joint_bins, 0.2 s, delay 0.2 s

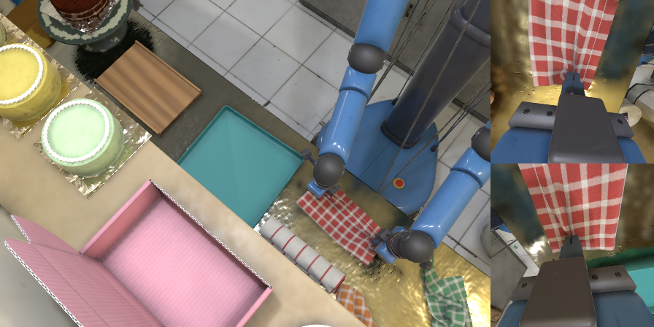R joints -23 18 70 0 -90 -66, 504 -38 839, -3 0 -100, 100 -3 -3, 2. L joints 3 14 75 14 -92 -96, 515 188 841, -3 -24 -97, -100 4 2, 2. Torso joints 776. Base. Camera 863 78 2078, -20 -26 -94, -69 73 -5

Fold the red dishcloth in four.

128 128 128 128 128 128 69 128 128 128 128 128 128 68 128 128 128 128
